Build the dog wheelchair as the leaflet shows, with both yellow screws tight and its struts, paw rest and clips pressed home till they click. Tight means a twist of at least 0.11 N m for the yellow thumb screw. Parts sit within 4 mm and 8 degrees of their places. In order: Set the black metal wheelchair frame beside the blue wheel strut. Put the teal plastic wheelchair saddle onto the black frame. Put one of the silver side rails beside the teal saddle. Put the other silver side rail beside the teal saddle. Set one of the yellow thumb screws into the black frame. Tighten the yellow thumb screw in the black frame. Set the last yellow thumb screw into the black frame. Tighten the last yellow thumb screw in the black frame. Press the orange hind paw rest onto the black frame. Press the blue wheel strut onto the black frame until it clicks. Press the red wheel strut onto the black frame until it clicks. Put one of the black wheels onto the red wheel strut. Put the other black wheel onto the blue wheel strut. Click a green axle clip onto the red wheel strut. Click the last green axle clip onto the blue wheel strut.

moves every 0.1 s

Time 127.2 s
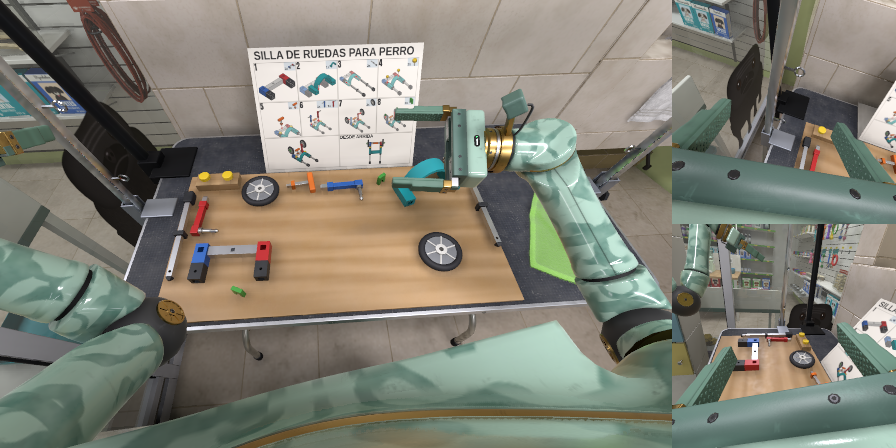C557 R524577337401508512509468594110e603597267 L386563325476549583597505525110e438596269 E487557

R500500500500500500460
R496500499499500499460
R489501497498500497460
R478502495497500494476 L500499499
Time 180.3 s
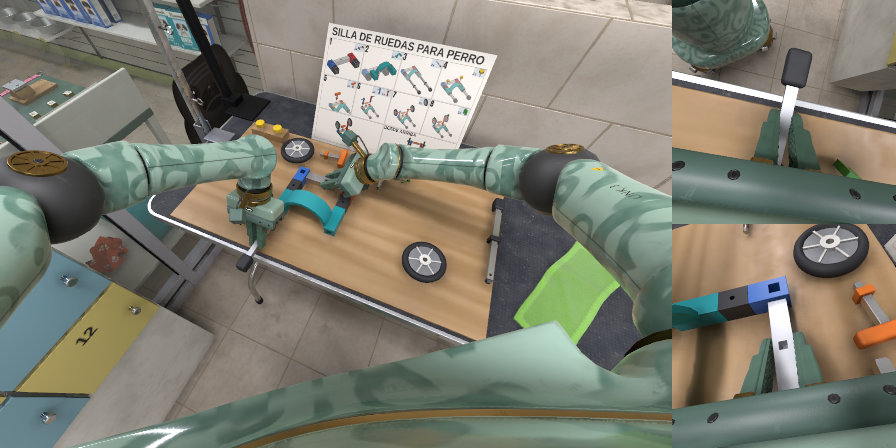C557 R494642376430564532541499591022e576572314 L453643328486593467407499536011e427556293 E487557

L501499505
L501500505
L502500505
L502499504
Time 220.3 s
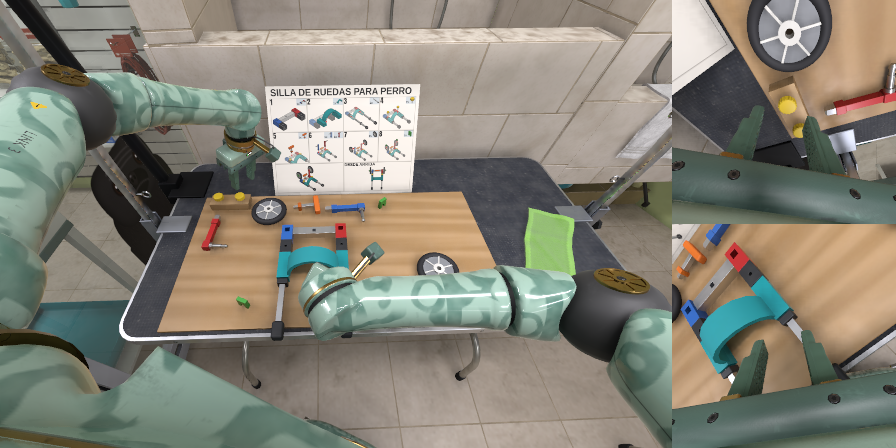C550 R504629318505582556589521460038e571570278 L435625391476597508450495414044e421541327 E522550

R502502495500483492500 L492498502505484499500
R502503495500483492500 L494499502503488500500
R502502495500483491500 L496499501502492500500
R503502495500484491500
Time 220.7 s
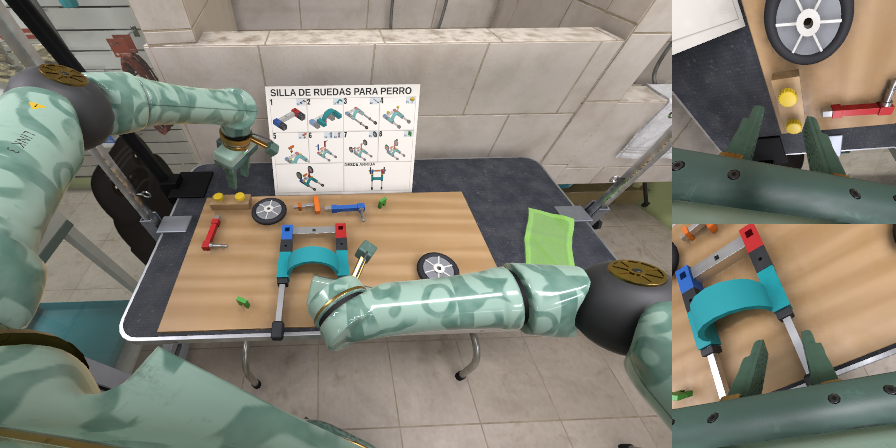C550 R505630317502582557598511482038e573567279 L433624392476597508466499406044e420541327 E522550

R502502495501485493500
R502502496500488495500 L500500499500500500500
R501501498500492496500
hold
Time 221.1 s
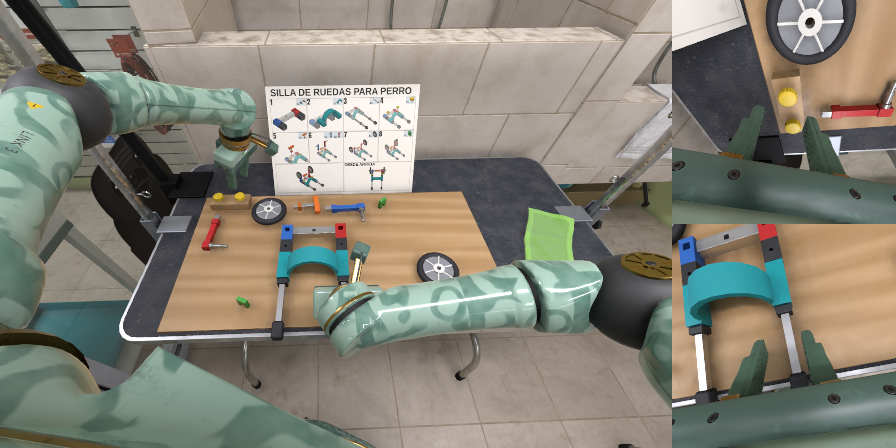C550 R506631315498582557600501502038e575564280 L432624392476597508468500405044e420541327 E522550

R500500499
hold
hold
hold
hold
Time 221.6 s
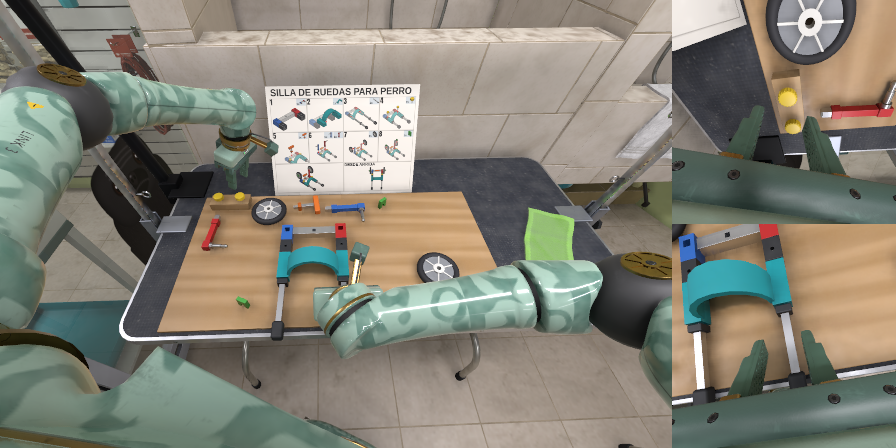C550 R506631315498582557600500503038e575564280 L432624392476597508468500405044e420541327 E522550

R500505502 L498505499
R501512504 L497513499
R502520507 L495522499
R502524508499501500500 L494527499
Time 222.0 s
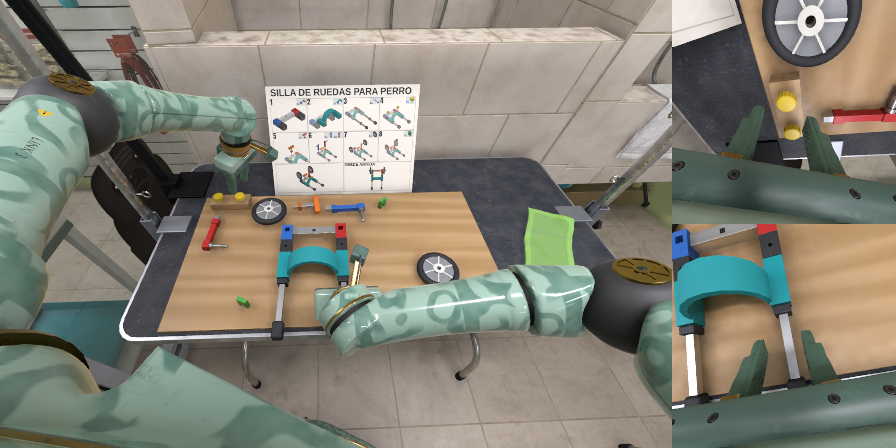C550 R506636317498582557600500503038e574567279 L431630392476597508468500405044e421545327 E522550

R502523507 L495526498
R501518506 L496521499
R501512504 L498514500
R500508502 L499508500
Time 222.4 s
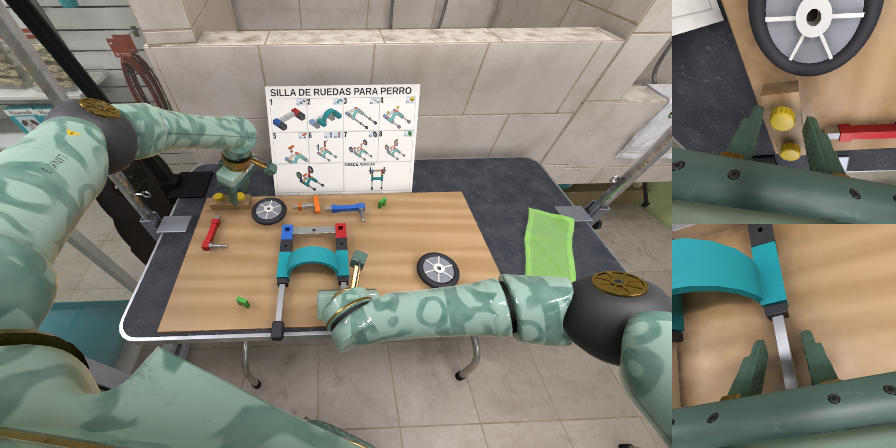C550 R507644320499582557600500502038e573571277 L429639392475597508468500405044e423551327 E522550

L500504500
R500501499
L500499499
hold
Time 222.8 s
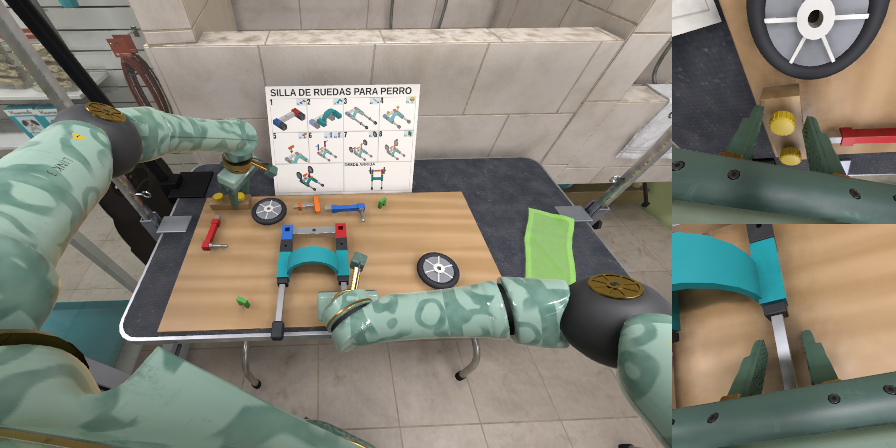C550 R507645320499582557600500502038e572571277 L429640392475597508468500405044e424552327 E522550

R500499500
hold
hold
R500499500500500500462 L500500500500500500460
L500500500500500500460
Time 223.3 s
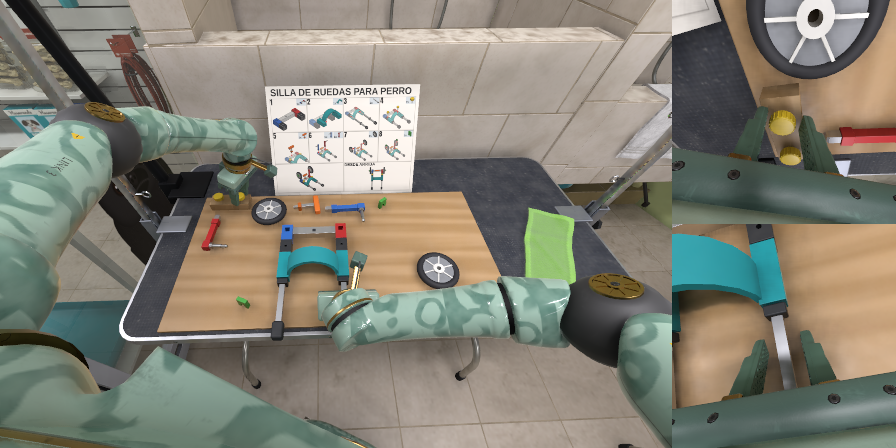C550 R507645320499582557600500502020e572571277 L429640392476597508468500405025e424552327 E522550

L500499499500500500465
R500500499
hold
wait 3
L500498499
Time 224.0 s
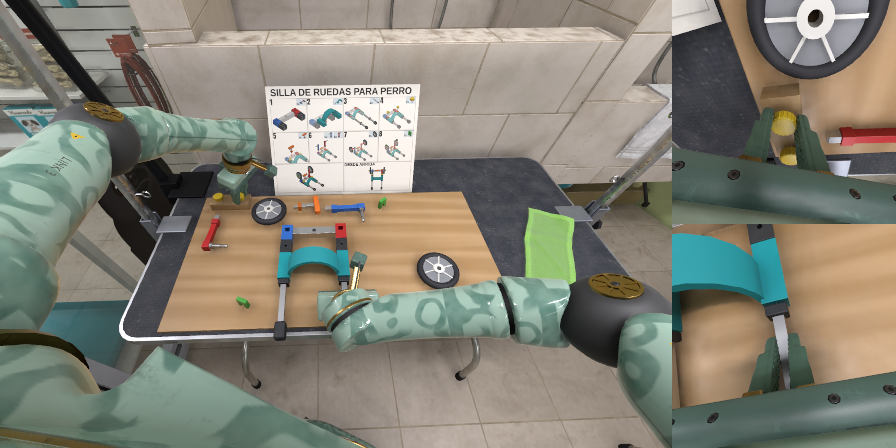C550 R507645320499582557600500503011e572571277 L429640392476597508468500405024e423552327 E522550

L500496499
L500493499
L500491499
L500489499
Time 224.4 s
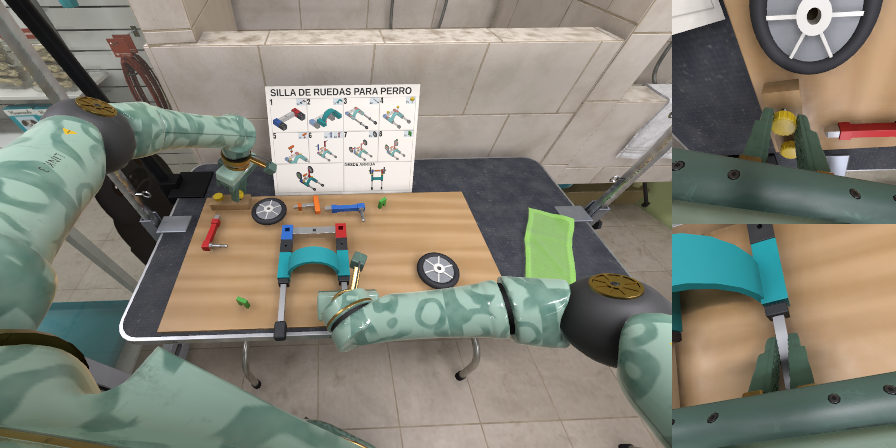C550 R507645320499582557600500503011e572571277 L429638392475597508468500405024e422550327 E522550

L500488499
L501484499
L503480497500501500500
L509480490500505500500
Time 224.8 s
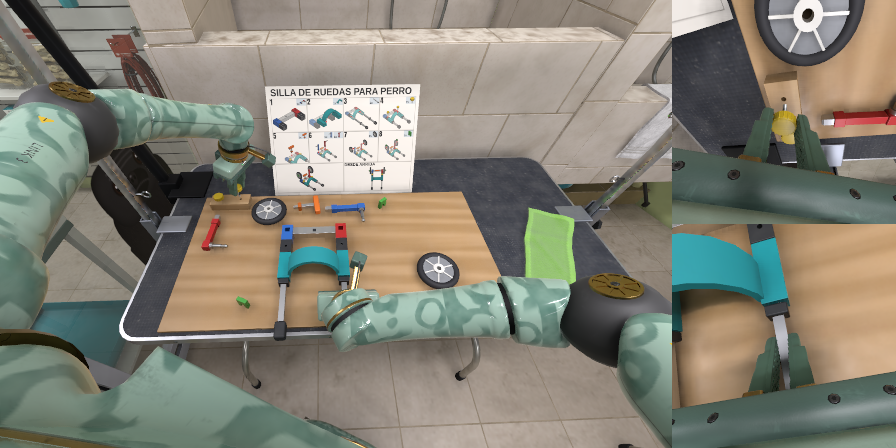C550 R507645320499582557600500503011e572571277 L430632391476597509467500406024e419546327 E522550

L516484482500509500500
L525492472500513500500
L532498465500516500500
L536501461499518500500e490498496
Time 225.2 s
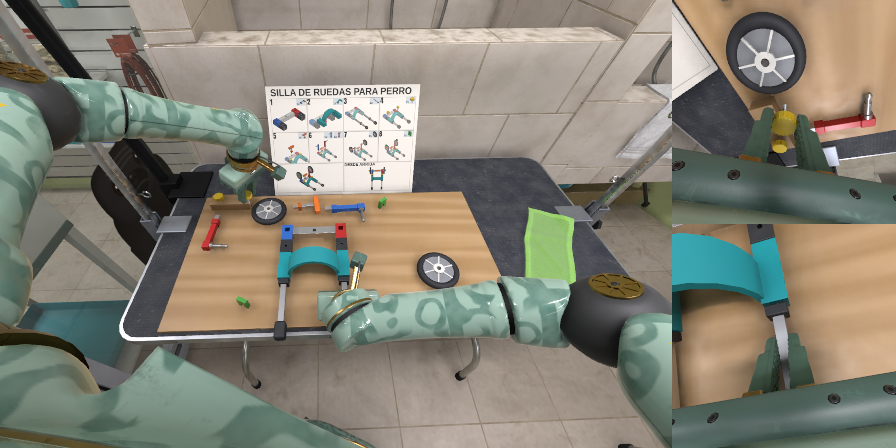C550 R507645320499582557600500503011e572571277 L442628378478596514447501415024e412540324 E522550

L538502461499519500500
L537504460500519500500
L537503460500519499500
L535503461499518499500
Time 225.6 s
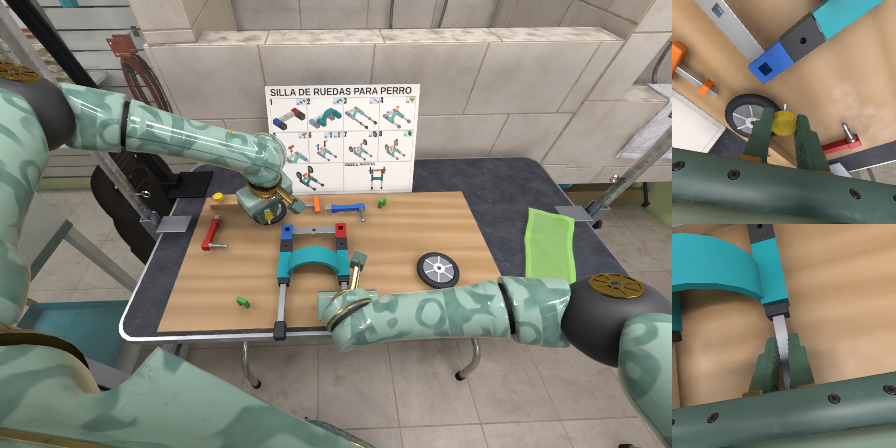C550 R507645320499582557600500503011e572571277 L458629362483596520425500433024e411540324 E522550

L532503465499516500500
L525502473499512500500
L517501482500508500500
L508501491500504500500
